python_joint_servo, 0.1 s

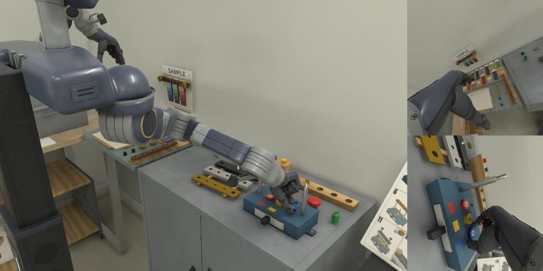R joints -27 67 104 104 -18 -78 -130, 484 -382 961, 24 -41 -88, 86 51 0, 20, tips 15 23 124, 15 72 125, 7 45 63, -10 43 56, -22 42 51. L joints 88 98 -31 118 98 -112 48, 323 331 1303, 0 -1 -100, -97 -26 0, 96, tips 15 12 123, 21 -106 124, 4 -106 125, -13 -107 122, -28 -104 102. Torso joints 672. Base. Camera -254 -840 1555, 60 69 -40, 74 -67 -2
right.servo_j([-0.463, 1.162, 1.819, 1.820, -0.311, -1.369, -2.276])
right.gripper.move(0.020)
right.move_thumb(0.015, 0.023, 0.124)
right.move_index(0.015, 0.072, 0.125)
right.move_middle(0.007, 0.045, 0.063)
right.move_ring(-0.010, 0.043, 0.056)
right.move_little(-0.022, 0.042, 0.051)
left.servo_j([1.529, 1.713, -0.547, 2.063, 1.717, -1.962, 0.842])
left.gripper.move(0.096)
left.move_thumb(0.015, 0.012, 0.123)
left.move_index(0.021, -0.106, 0.124)
left.move_middle(0.004, -0.106, 0.125)
left.move_ring(-0.013, -0.107, 0.122)
left.move_little(-0.028, -0.104, 0.102)
torso.move(0.672)
base.move(0.000, 0.000, 0.000)

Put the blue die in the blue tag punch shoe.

right.servo_j([-0.468, 1.193, 1.790, 1.830, -0.359, -1.374, -2.248])
right.gripper.move(0.016)
right.move_thumb(0.016, 0.028, 0.124)
right.move_index(0.015, 0.068, 0.125)
right.move_middle(0.007, 0.043, 0.073)
right.move_ring(-0.010, 0.040, 0.065)
right.move_little(-0.021, 0.039, 0.059)
left.servo_j([1.530, 1.711, -0.548, 2.065, 1.716, -1.961, 0.842])
